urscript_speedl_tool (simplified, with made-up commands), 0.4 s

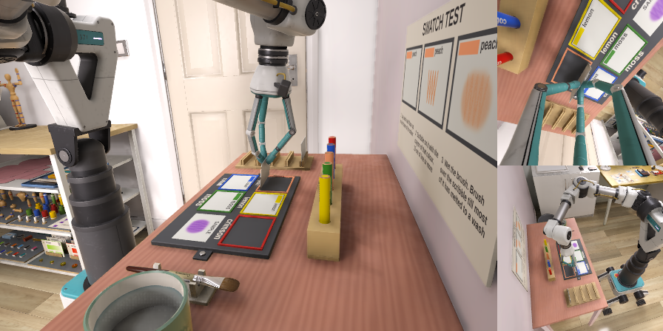R 25 193 643, -11 99 10, -95 -14 29, 0, tips 0 -6 199, 4 3 199, -4 3 199. Camera 1024, -2 31 95, 100 7 0

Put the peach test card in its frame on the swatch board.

speedl(in_tool([-0.001, 0.004, 0.007, 0.01, 0.12, 0.01]), a=5)
rq_move(251)
set_thumb([0.000, 0.000, 0.000])
set_index([0.003, 0.000, 0.002])
set_middle([0.002, -0.001, -0.001])
